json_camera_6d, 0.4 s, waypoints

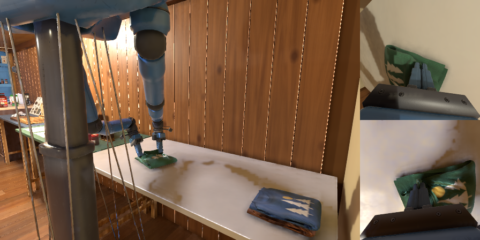R -135 207 1358, 7 99 7, 58 2 -81, 5. L -254 219 1280, 35 90 -26, -49 42 77, 6. Base. Camera 482, 0 -98 -17
{"right": {"position": [-0.135, 0.207, 1.358], "rotation": [0.811, -0.101, 0.576, 0.581, 0.018, -0.814], "gripper": 0.005}, "left": {"position": [-0.254, 0.219, 1.280], "rotation": [-0.797, 0.142, -0.587, -0.490, 0.418, 0.765], "gripper": 0.006}, "base": [0.000, 0.000, 0.000]}

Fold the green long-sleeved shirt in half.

{"right": {"position": [-0.138, 0.205, 1.362], "rotation": [0.811, -0.103, 0.576, 0.583, 0.054, -0.811], "gripper": 0.030}, "left": {"position": [-0.257, 0.218, 1.284], "rotation": [-0.798, 0.147, -0.584, -0.504, 0.367, 0.782], "gripper": 0.030}, "base": [0.000, 0.000, 0.000]}
